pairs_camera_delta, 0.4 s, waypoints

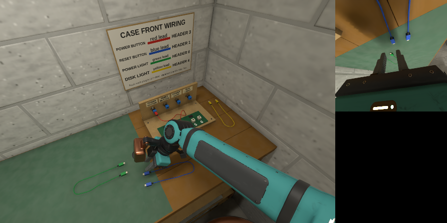R -81 219 625, -54 66 52, 20 70 -68, 28. Camera 658, -5 -71 -71

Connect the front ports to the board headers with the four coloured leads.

position x=-4 y=+43 z=+28 rotation rx=-1.2 ry=-2.2 rz=-3.7
